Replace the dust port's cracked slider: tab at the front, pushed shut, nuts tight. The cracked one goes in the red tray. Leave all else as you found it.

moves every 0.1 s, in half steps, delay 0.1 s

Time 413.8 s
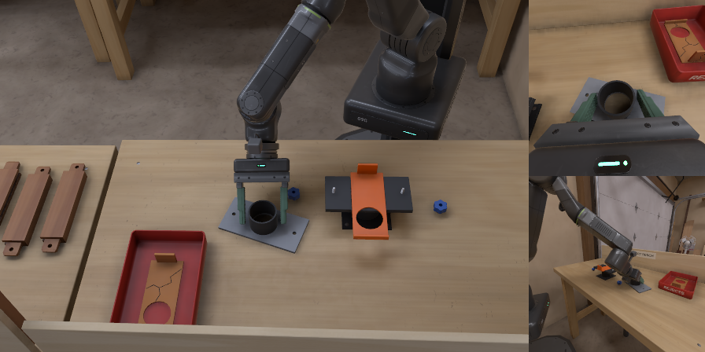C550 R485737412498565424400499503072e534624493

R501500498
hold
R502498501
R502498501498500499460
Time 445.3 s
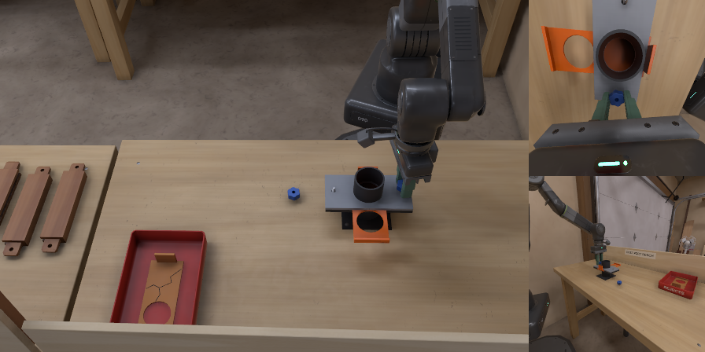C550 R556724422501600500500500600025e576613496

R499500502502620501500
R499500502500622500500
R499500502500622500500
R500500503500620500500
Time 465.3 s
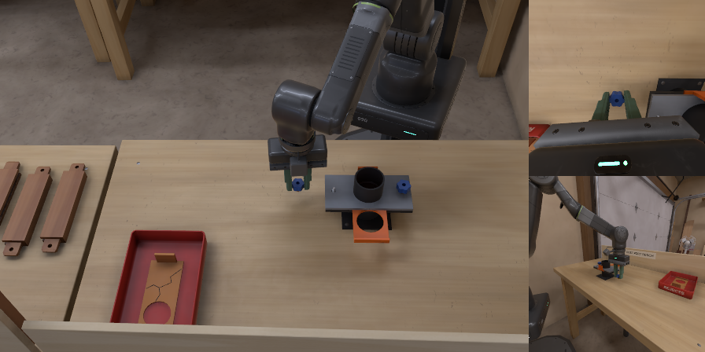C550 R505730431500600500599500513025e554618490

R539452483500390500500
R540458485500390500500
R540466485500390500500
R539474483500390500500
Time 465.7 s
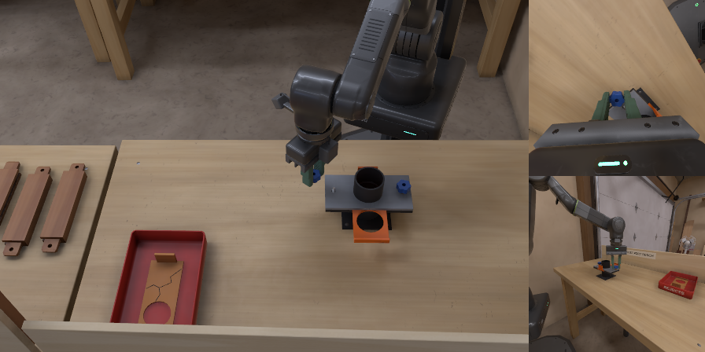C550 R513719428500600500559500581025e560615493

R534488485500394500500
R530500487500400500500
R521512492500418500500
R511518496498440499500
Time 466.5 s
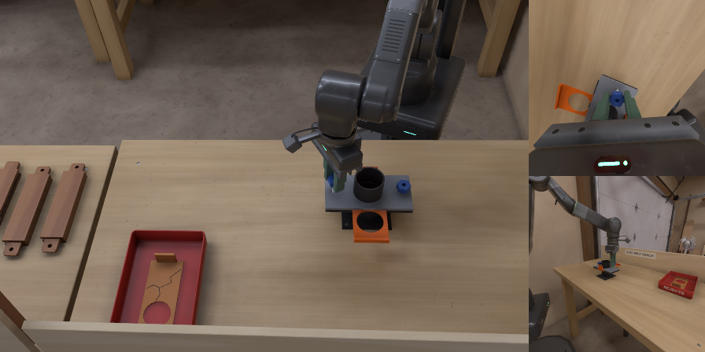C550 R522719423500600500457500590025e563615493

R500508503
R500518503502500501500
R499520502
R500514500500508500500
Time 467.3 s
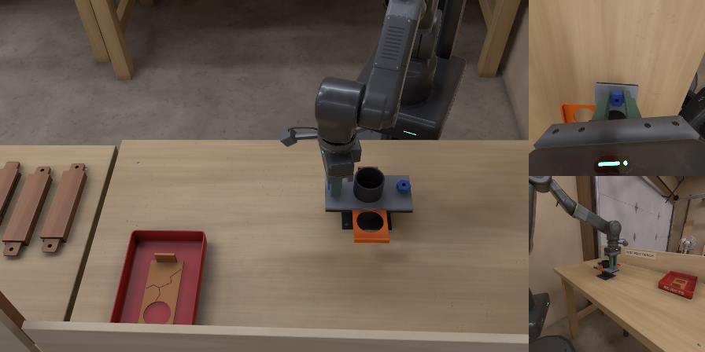C550 R521723424500600500500500600025e563616491

R501502498499618502500
R501502498500616500500
R501502498500616500500
R501502498500618500500
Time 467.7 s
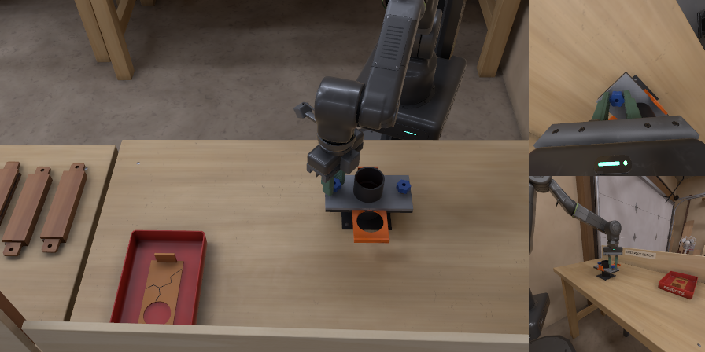C550 R521723424500600500576500565025e563616491

R500502497500618500500
R500502497500618500500
R500502497500618500500
R500502497500618500500
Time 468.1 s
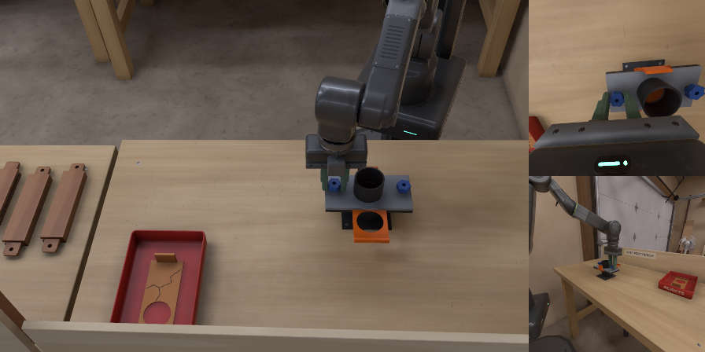C550 R522723424500600500599500483025e563616491

R498502496500618500500
R497502497500618500500
R497502497500618500500
R497502497500618500500
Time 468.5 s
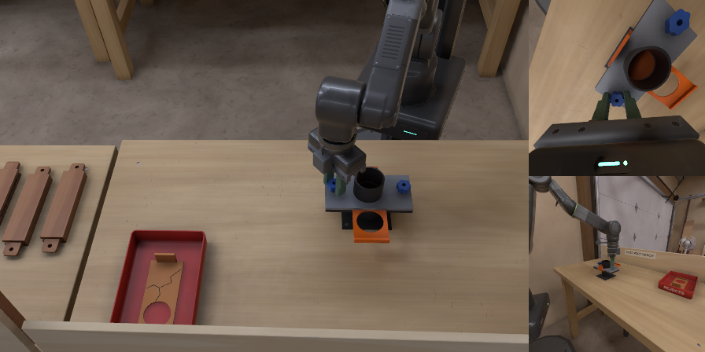C550 R522723424500600500551500414025e563616491

R497502497500618500500
R496502499500618500500
R497502500500618500500
R497502500500618500500
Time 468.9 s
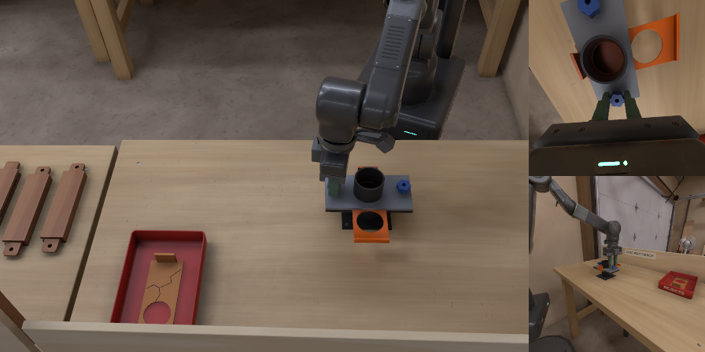C550 R522723424500600500467500405025e563616491

R497502500500616500500
R497502500500616500500
R497502500500618500500
R499502502500610500500
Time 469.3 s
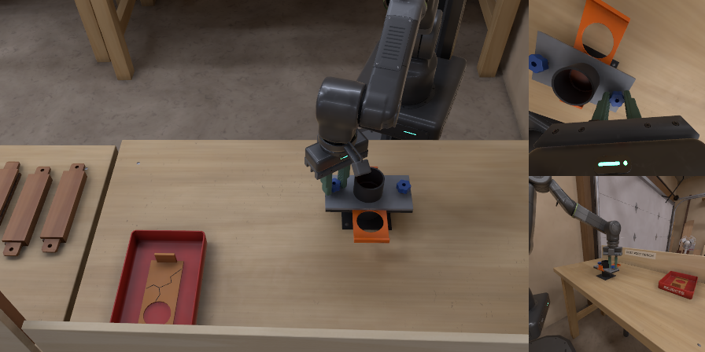C550 R522723423500600500407500463025e563616491

R499502502500570500500
R499502502500526500500
R499502502500506500500
hold
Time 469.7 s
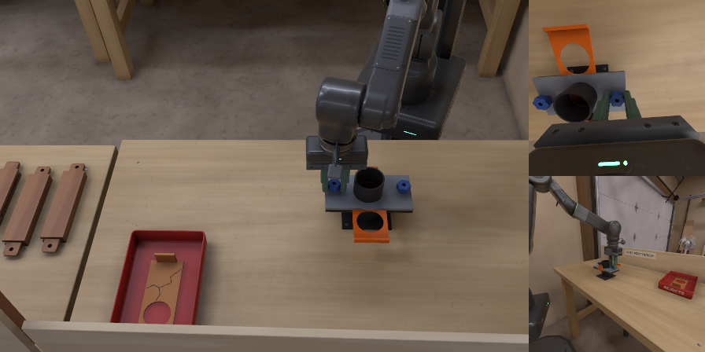C550 R522723423500600500400500504025e563616491

hold
R499498502
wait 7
R500498503500500500510
hold
hold
hold
hold
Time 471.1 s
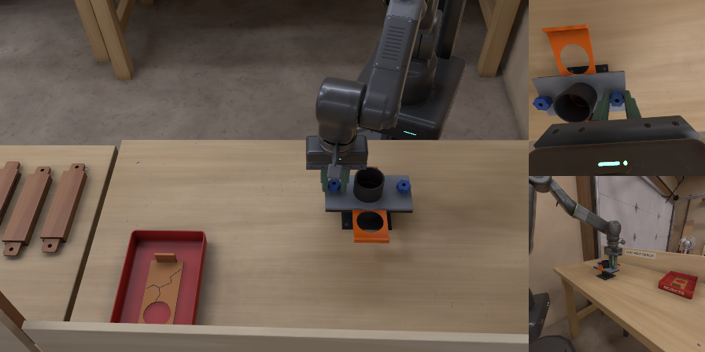C550 R522723423500600500400500505026e563616491

hold
hold
R502500501500470500500
R500502500500424500500
R499502502500396500500
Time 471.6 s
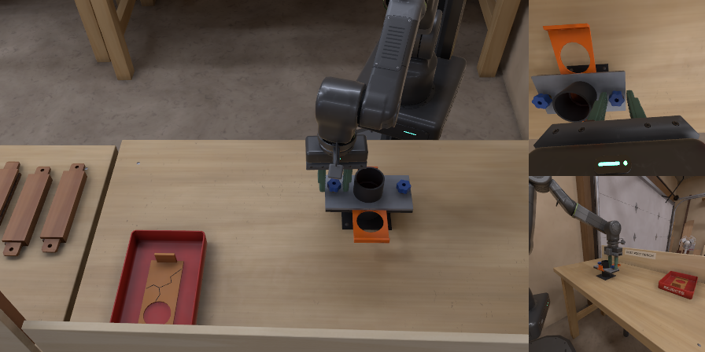C550 R522723424500600500400500496035e563616491

R500500503500388500500
R500498503500386500500
R502498501500386500500
R502498501500386500500
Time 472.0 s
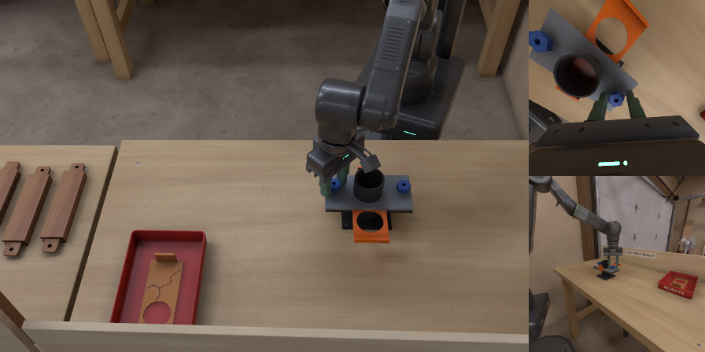C550 R521724424500600500433500425035e563616491

R502498501500386500500
R500498503500386500500
R500498503500386500500
R502498501500386500500
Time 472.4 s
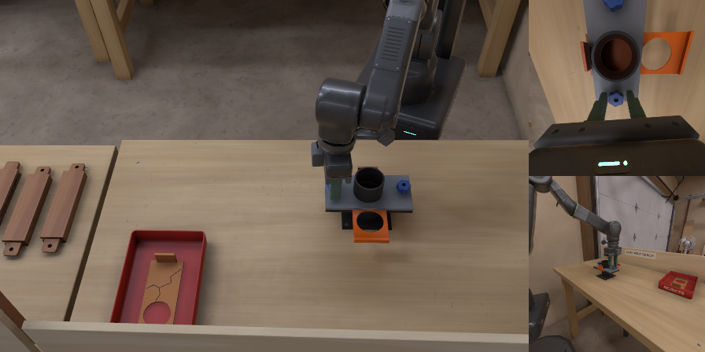C550 R521724424500600500512500401035e563616491

R502500501500386500500
R500500503500386500500
R500498503500388500500
R500498500500388500500
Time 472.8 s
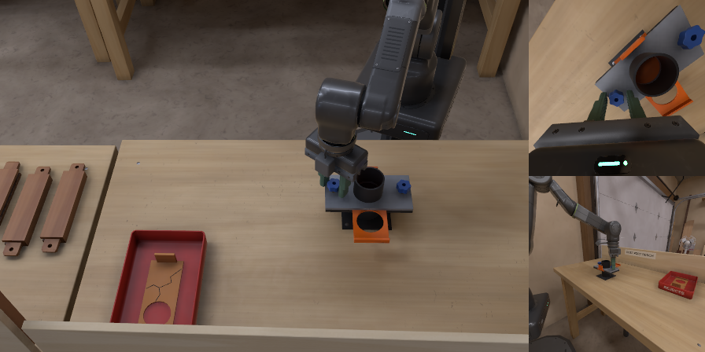C550 R522724424500600500582500443035e563616491

R500498500500386500500
R500498503500386500500
R500498503500386500500
R502498501500386500500
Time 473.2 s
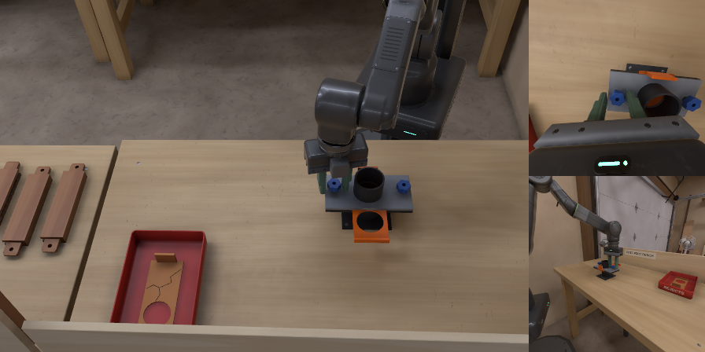C550 R521724423500600500597500523035e563616491

R502498501500386500500
R500498503500386500500
R500498503500386500500
R502498501500386500500
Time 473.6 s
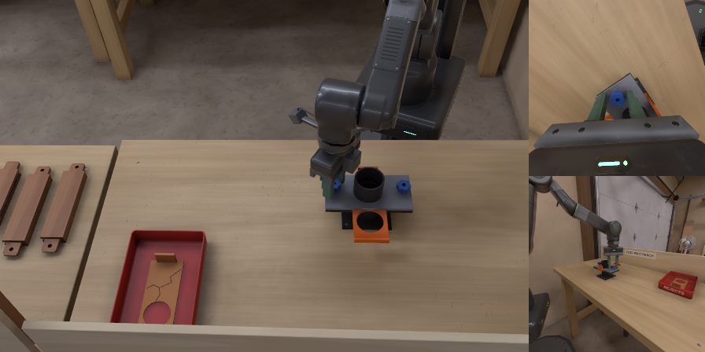C550 R521723424500600500547500588035e563616491

R502498501499386502500
R500498503499386502500
R500498503500388500465
R500500500500416500500
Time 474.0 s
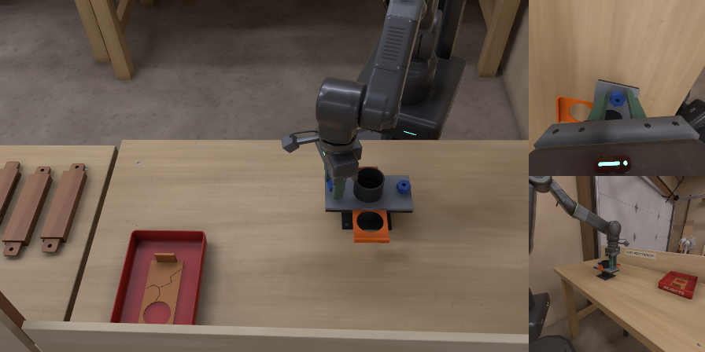C550 R521723424499600500465500594035e563616491

R500500500500460500500
hold
hold
hold
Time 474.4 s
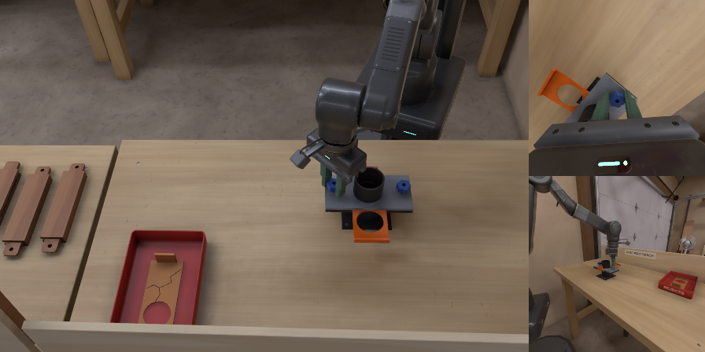C550 R521723423500600500432500573025e563616491

hold
R502498501500532500500
R502498501500580500500
R502498501500612500500
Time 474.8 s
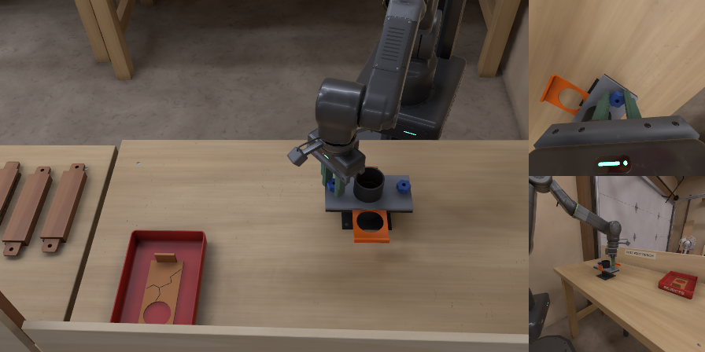C550 R521724424500600500446499584025e563616491

R502498501500620500500
R503498500500622500500
R503498500500622500500
R503498500500622500500
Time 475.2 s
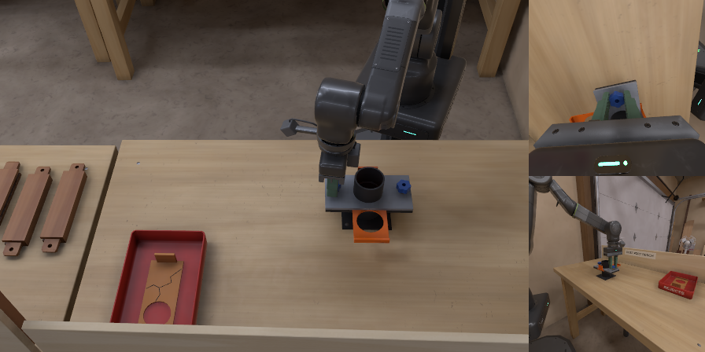C550 R521724424500600501530499595025e562616491

R501498498500622500500
R501498498500622500500
R501498496500622500500
R501498496500622500500
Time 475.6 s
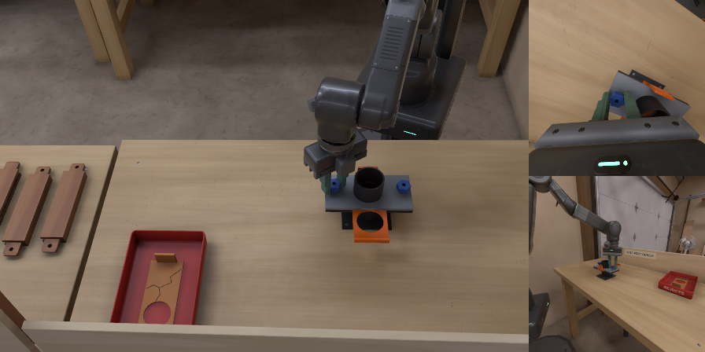C550 R521724424500600500593500536025e562616491

R501498496500622500500
R498498496500622500500
R498498496500620500500
R498498496500620500500
